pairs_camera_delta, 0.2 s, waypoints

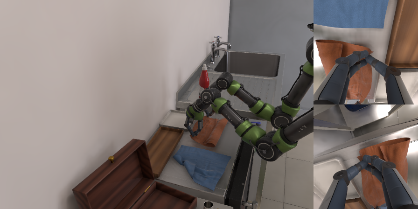R 298 53 1642, 0 88 47, 81 28 -52, 0, tips 0 -4 145, 12 2 147, -12 2 147. L 189 145 1469, 0 88 47, -90 -20 39, 0, tips 0 8 145, 12 -2 147, -12 -2 147. Base. Camera 856, -5 -89 -46

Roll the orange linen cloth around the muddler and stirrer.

R: position x=+15 y=-14 z=-16 rotation rx=+0.0 ry=+0.0 rz=-0.4 grip=+1 thumb thumb_x=+0 thumb_y=+10 thumb_z=-5 index index_x=+0 index_y=-9 index_z=-4 middle middle_x=+0 middle_y=-9 middle_z=-4 | L: position x=+19 y=-17 z=-20 rotation rx=-0.3 ry=+0.0 rz=-0.1 thumb thumb_x=+0 thumb_y=-11 thumb_z=-5 index index_x=+0 index_y=+8 index_z=-4 middle middle_x=+0 middle_y=+9 middle_z=-4 | base forward=+0 left=+0 turn_left=+0.0
